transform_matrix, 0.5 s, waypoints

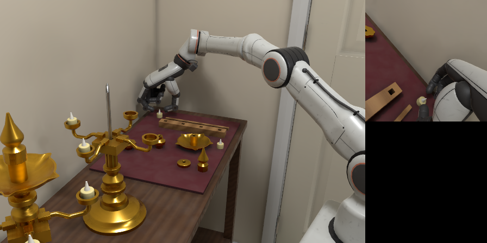R 836 -189 766, 0 0 -100, 82 57 0, 17, tips 24 40 154, 24 94 157, 8 61 105, -14 57 94, -31 55 84. Base. Camera -2 868 1345, 52 -75 -42, -82 -58 2
matrix: -0.568 0.823 0.000 0.836 0.823 0.568 0.002 -0.189 0.001 0.001 -1.000 0.766; gripper: 0.017; thumb: 0.024 0.040 0.154; index: 0.024 0.094 0.157; middle: 0.008 0.061 0.105; ring: -0.014 0.057 0.094; little: -0.031 0.055 0.084
base: 0.000 0.000 0.000

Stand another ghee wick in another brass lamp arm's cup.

matrix: -0.567 0.824 0.004 0.836 0.824 0.567 0.002 -0.189 0.000 0.004 -1.000 0.751; ring: -0.014 0.057 0.093; little: -0.030 0.056 0.084
